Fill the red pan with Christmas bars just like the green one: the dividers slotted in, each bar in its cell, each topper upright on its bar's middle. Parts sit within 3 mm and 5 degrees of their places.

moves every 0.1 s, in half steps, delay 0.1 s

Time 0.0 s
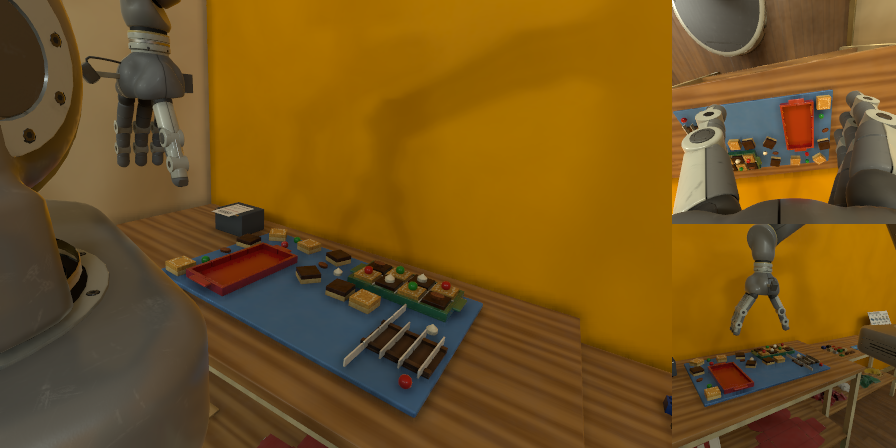C518 R422530410500600500431500572152t500408676i530590678m500590678r470590678e453411330

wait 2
R503500499
B500500502
hold
R502500501 B500500503
R504500500500502500500 B500500504
R504500500 B500500505
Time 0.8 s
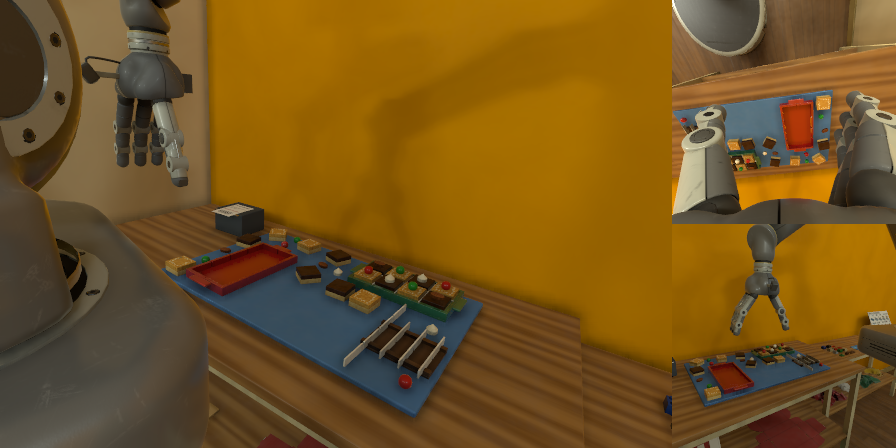C518 R421530410500600500430500572152t500408676i530590678m500590678r470590678e453411330

R506500501 B500500506
R509500500500502500500 B500500506
R511500501 B500500507
R513498501500502500500 B500500507
R513498501500504500500 B500500508
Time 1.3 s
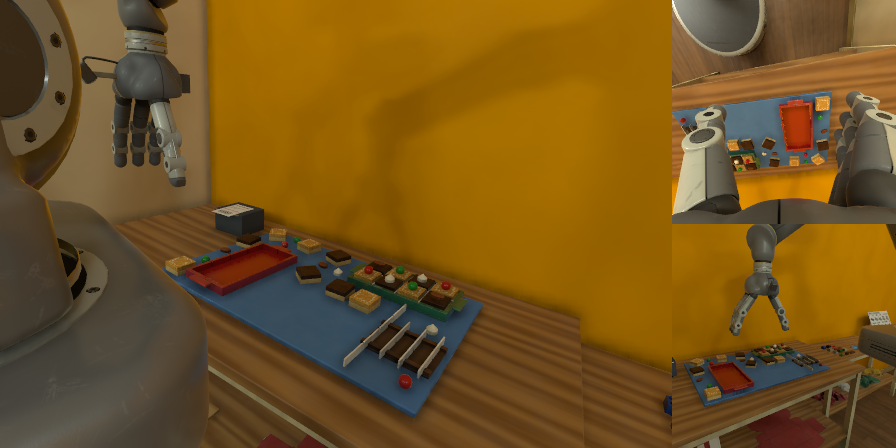C518 R420530409500600500430500571152t500408676i530590678m500590678r470590678e452411330

R515500502 B500500508
R515500502500502500500 B500500509
R517500503500504500500 B500500510
R517500503500504500500 B500500511
R517500503500504500500 B500500511
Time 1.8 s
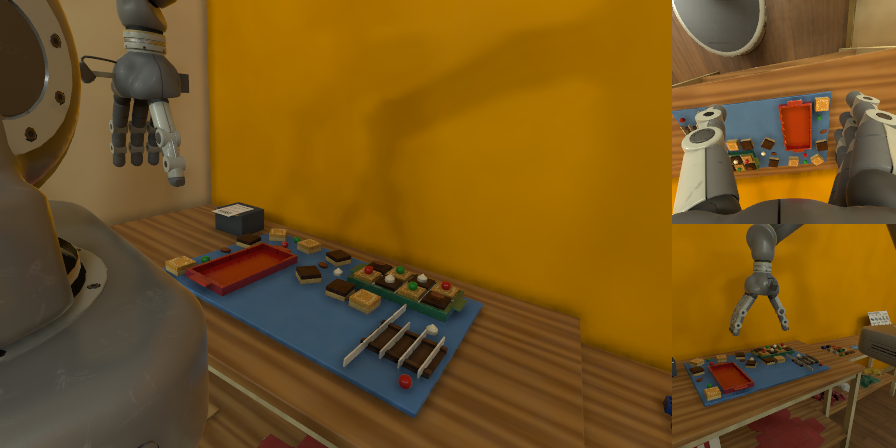C518 R420530409500600500430500571152t500408676i530590678m500590678r470590678e451411330

R520500502500504500500 B500500512
R524500502500504500500 B500500513
R523498504500504500500 B500500513
R523498504500506500500 B500500513
R525500505500506500500 B500500514
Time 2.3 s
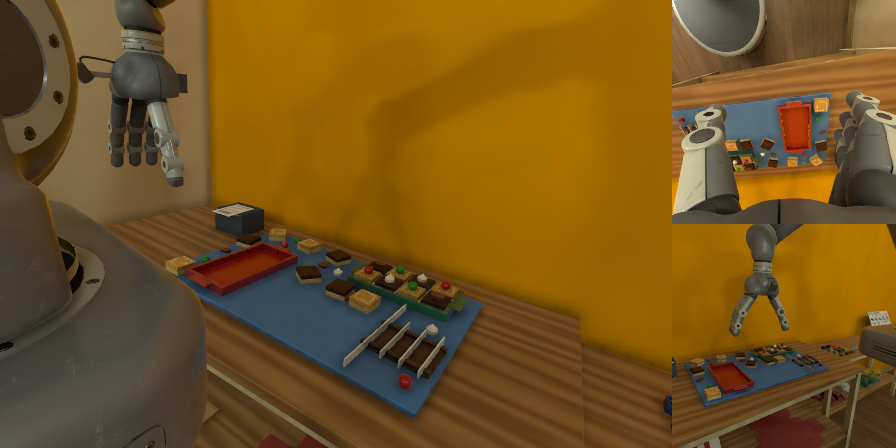C518 R419530409500600500429500571152t500408676i530590678m500590678r470590678e450410330

R526500503500506500500 B500500515
R526500503500506500500 B500500516
R528500504500506500500 B500500516
R531500506501506498500 B500500517
R532500504501506498500 B500500517
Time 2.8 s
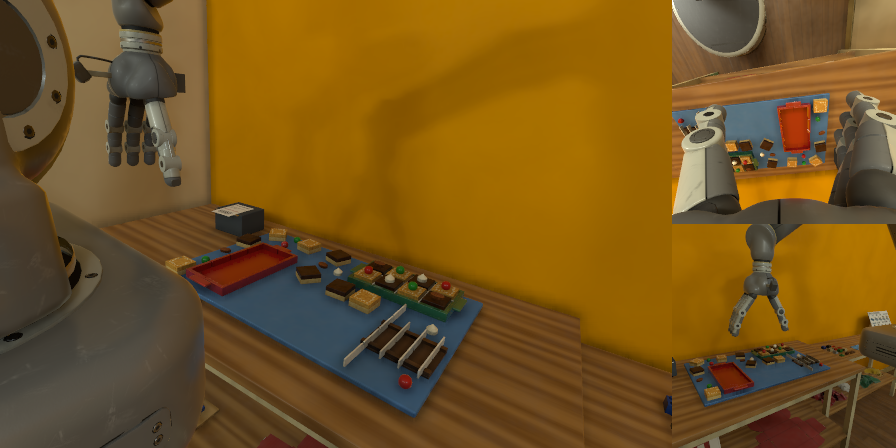C518 R419530409500600500429500571152t500408676i530590678m500590678r470590678e449410330

R532500504500506500500 B500500518
R532500504500506500500 B500500518
R534500505500508500500 B500500519
R535500503500508500500 B500500519
R536500504500508500500 B500500519
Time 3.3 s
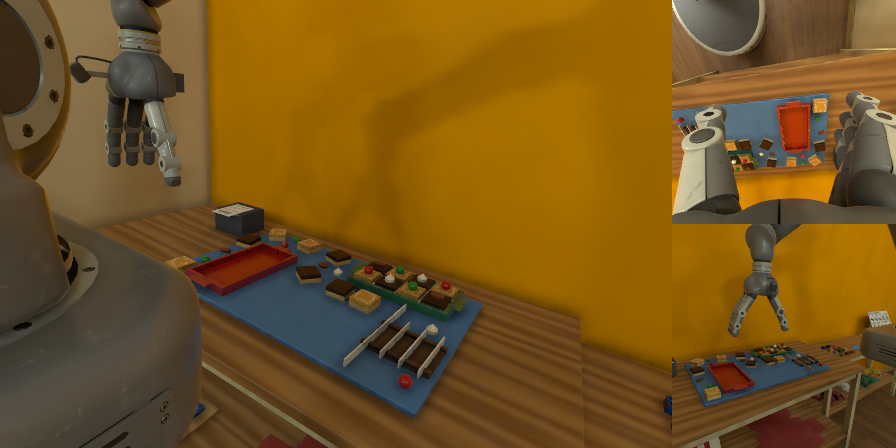C518 R418530409500600500429500571152t500408676i530590678m500590678r470590678e447409330

R538498505500508500500 B500500520
R538498505500508500500 B500500521
R536500504500508500500 B500500521
R538500505500508500500 B500500521
R540500506500508500500 B500500521
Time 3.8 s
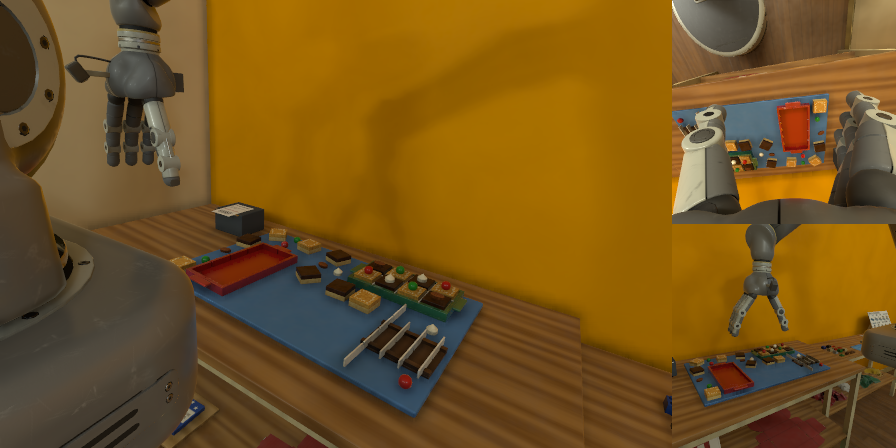C518 R418530409500600500429500570152t500408676i530590678m500590678r470590678e446409329

R540500506500508500500 B500500522
R540500506500508500500 B500500522
R540500506498508499500 B500500522
R544500507498510499500 B500500523
R544500507501510498500 B500500524
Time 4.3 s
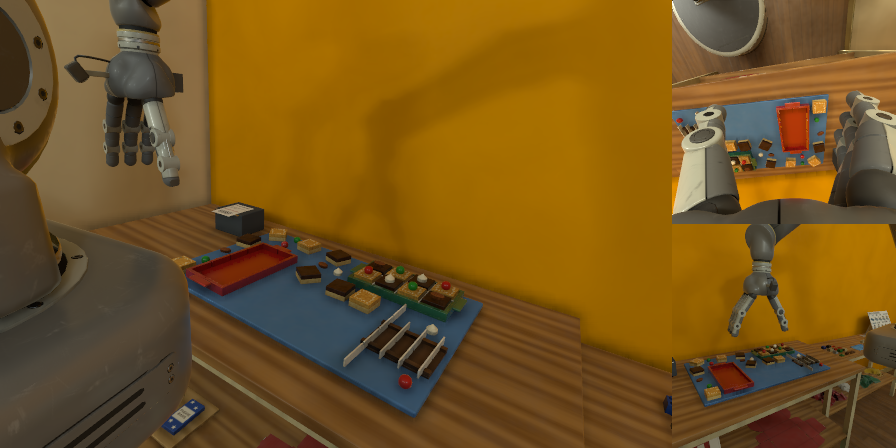C518 R418530409500600499429500570152t500408676i530590678m500590678r470590678e444409329

R543498506501510498500 B500500523
R543498506500510500500 B500500523
R546500508500508500500 B500500524
R546502508500508500500 B500500524
R543500506500510500500 B500500524
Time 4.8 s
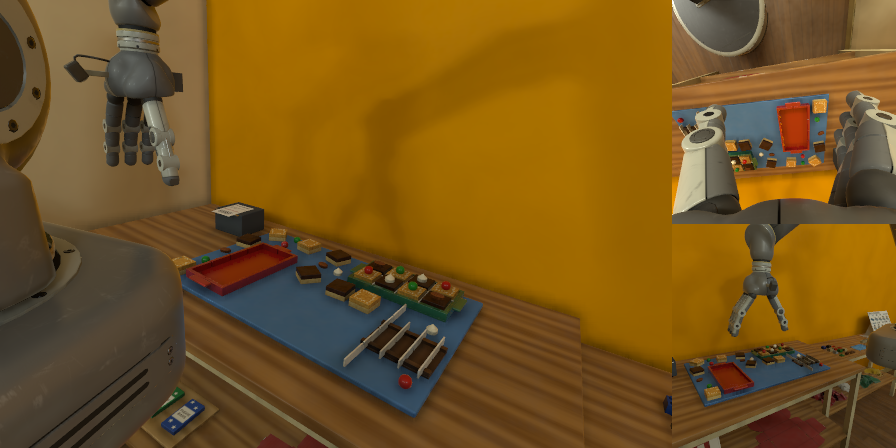C518 R418530409500600500429500570152t500408676i530590678m500590678r470590678e442408329

R545500505500510500500 B500500524
R547500506500510500500 B500500525
R548500509500510500500 B500500525
R546500508500510500500 B500500525
R547500506500510500500 B500500524
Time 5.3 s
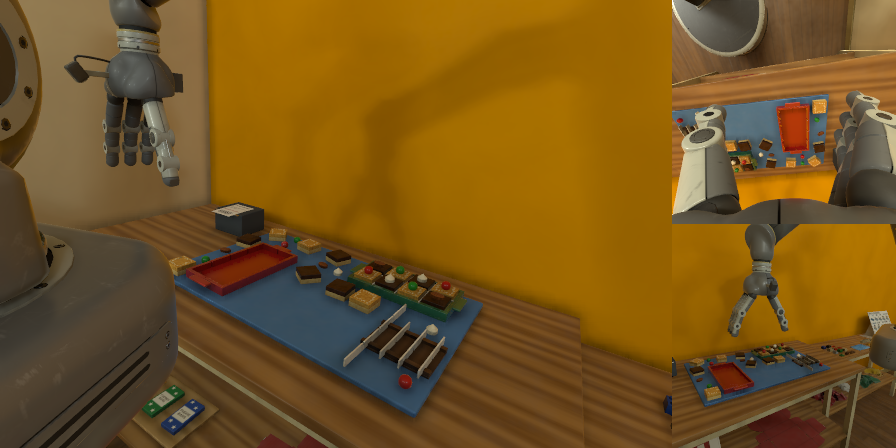C518 R418530409500600500429500570152t500408676i530590678m500590678r470590678e440408328

R547498506501510498500 B500500524
R548498509501510498500 B500500525
R546500508500510500500 B500500525
R544500507500510500500 B500500525
R547500506500510500500 B500500525
